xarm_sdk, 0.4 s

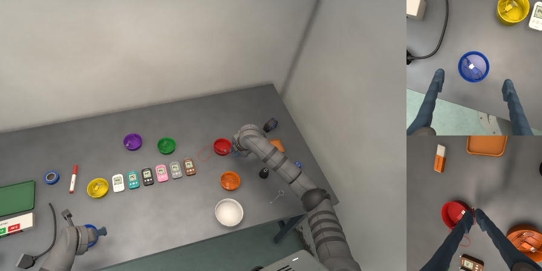R 698 -102 63, 31 8 -95, -85 -43 -31, 4. L 351 527 96, 30 17 -94, 30 -95 -7, 124. Camera 19 162 1227, 56 -9 -83, -10 -99 4
right.set_servo_cartesian([698.4, -101.9, 63.0, -162.0, -3.7, -64.5])
right.set_gripper_position(27)
left.set_servo_cartesian([350.7, 527.0, 96.5, -175.5, -19.4, 16.2])
left.set_gripper_position(850)

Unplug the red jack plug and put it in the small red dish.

right.set_servo_cartesian([725.1, -92.2, 63.7, -167.5, -17.0, -23.9])
right.set_gripper_position(1)
